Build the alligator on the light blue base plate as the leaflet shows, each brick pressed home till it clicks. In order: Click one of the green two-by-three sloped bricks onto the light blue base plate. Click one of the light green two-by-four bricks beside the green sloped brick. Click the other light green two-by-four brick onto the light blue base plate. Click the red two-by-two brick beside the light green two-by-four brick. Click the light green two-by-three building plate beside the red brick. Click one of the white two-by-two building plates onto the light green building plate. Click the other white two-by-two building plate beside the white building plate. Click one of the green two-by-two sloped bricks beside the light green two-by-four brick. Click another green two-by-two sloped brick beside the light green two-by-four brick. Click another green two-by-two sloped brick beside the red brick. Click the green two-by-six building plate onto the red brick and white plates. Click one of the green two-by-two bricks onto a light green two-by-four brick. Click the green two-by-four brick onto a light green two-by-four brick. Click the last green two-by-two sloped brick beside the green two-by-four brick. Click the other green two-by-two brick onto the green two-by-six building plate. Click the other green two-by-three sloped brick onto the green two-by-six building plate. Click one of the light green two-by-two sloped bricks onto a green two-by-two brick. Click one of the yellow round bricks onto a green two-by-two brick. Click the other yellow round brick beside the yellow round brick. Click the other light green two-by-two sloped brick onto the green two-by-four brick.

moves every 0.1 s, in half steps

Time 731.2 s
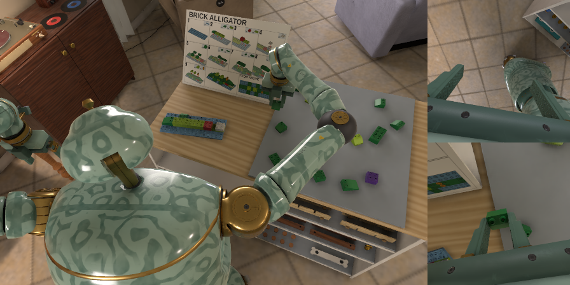C555 R535699423501600501593500463030e561645355 L354668359500600500600500495110e316609297

R389498467497494501500
R387500473499494502500
R387500481
R385500487499496502500
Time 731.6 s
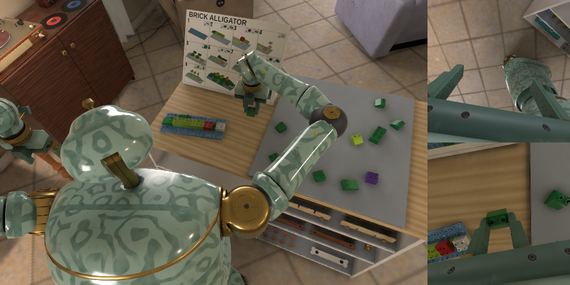C555 R511699418501600500594500466030e555645361 L354668359500600500600500495110e316609297

R385500491500494500500
R387500495500494500500
R387500495499496502500
R388500493499496502500
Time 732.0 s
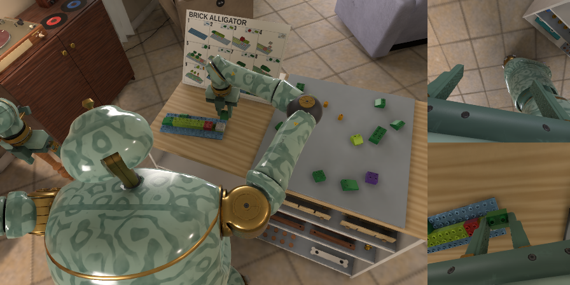C555 R486699416501600500595499470030e542645372 L354668359500600500600500495110e316609297

R388498493502494501500
R386498492502494501500
R389500489500496500500
R394506488500496500500
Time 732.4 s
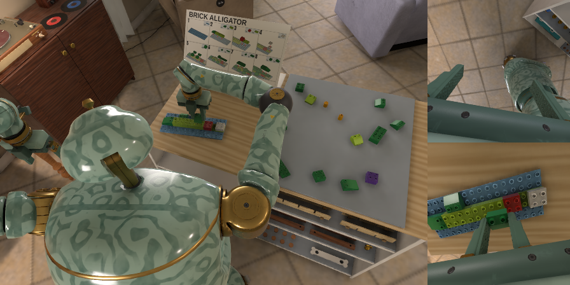C555 R461699415501600500596498473030e523645380 L354668359500600500600500495110e316609297

R400512487501496503500
R419520488501496503500
R444530490
R472534495500498500500
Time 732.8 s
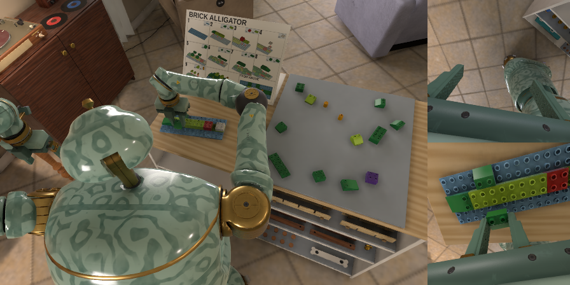C555 R443704413501600500597499476030e509648383 L354668359500600500600500495110e316609297

R491530499
R500516500
R501504498
hold
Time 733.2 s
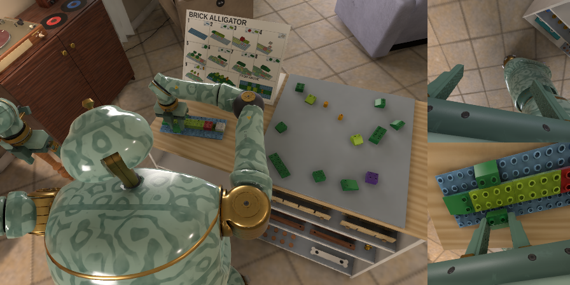C555 R442708412501600499597499476030e508651384 L354668359500600500600500495110e316609296

hold
R502506504
R503512509
R503510507
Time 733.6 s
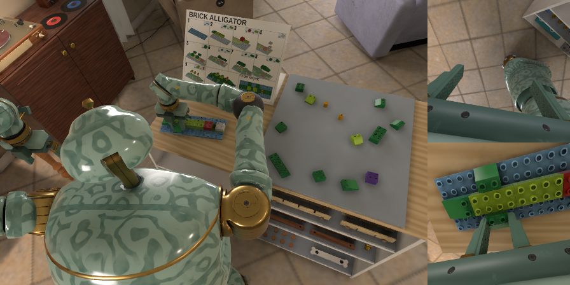C555 R443710414501600499597499476030e507652384 L354668359501600500600499495110e316609296

R501506503
hold
R498502499
hold
R501506498
R501512498
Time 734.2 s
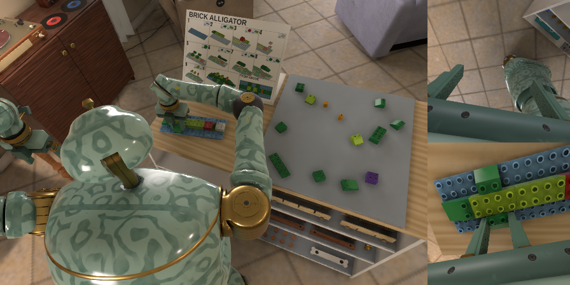C555 R442711414501600500597499476030e507652384 L354668359501600500600499495110e316609296

R501520498
R501520498500500500500
hold
hold
R501508498
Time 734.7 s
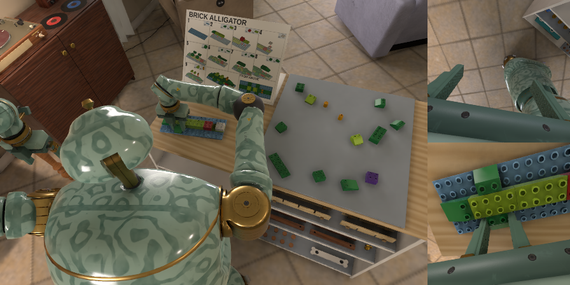C555 R443711414500600500597500476030e508653384 L354668359501600500600499495110e316609297

R501504498498500499510
R501502498
hold
hold
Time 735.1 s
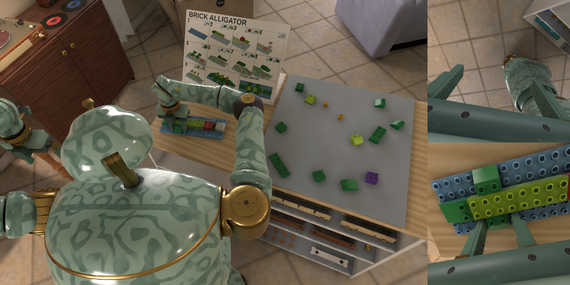C555 R443712414501600499597499476040e508653384 L354668359501600500600499495110e316609296

hold
hold
R501476498
R509454497500498500500
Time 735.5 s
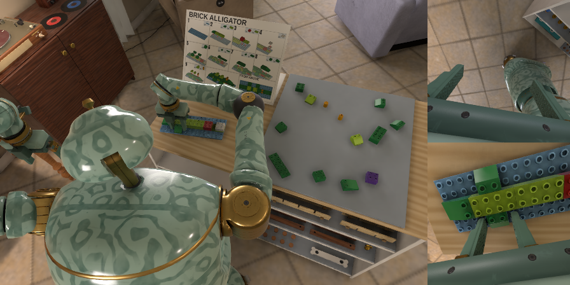C555 R443708414501600500597499477040e508652384 L354668359501600500600499495110e316609296

R542450492500492500500
R576462489500488500500
R600476486500486500500
R609488483500484500500
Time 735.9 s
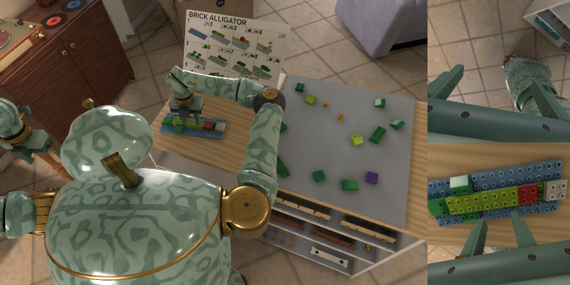C555 R460701411500600500599500485040e522646381 L354668359501600500600499495110e316609296

R612496482500484500500
R613500481499484497504
R612500482499484497500
R613500483498484499500
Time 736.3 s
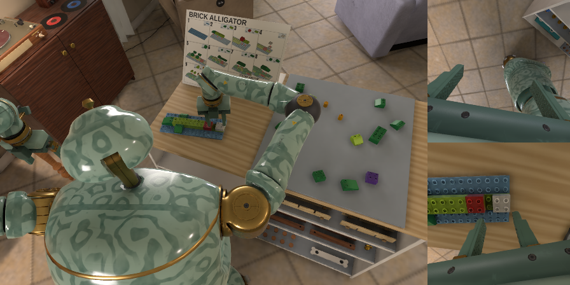C555 R484701408501600501600500498044e543645371 L354668359501600500600499495110e316610296

R615500482498484499500
R615500482500484500500
R615500482500482500500
R612500482499482497500
